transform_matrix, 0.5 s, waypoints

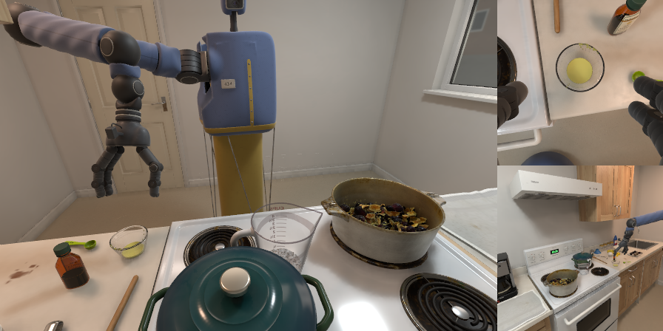R 751 -364 167, 38 -9 -92, -21 -98 1, 113, tips 0 -69 176, 15 67 178, -15 67 178. Camera 1323 -110 464, -91 11 -41, 13 99 -4
matrix: 0.900 -0.208 0.382 0.751 -0.189 -0.978 -0.087 -0.364 0.392 0.006 -0.920 0.167; gripper: 0.113; thumb: 0.000 -0.069 0.176; index: 0.015 0.067 0.178; middle: -0.015 0.067 0.178

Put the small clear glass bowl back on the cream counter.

matrix: 0.900 -0.208 0.382 0.751 -0.189 -0.978 -0.087 -0.363 0.392 0.006 -0.920 0.169; gripper: 0.114; index: 0.015 0.068 0.178
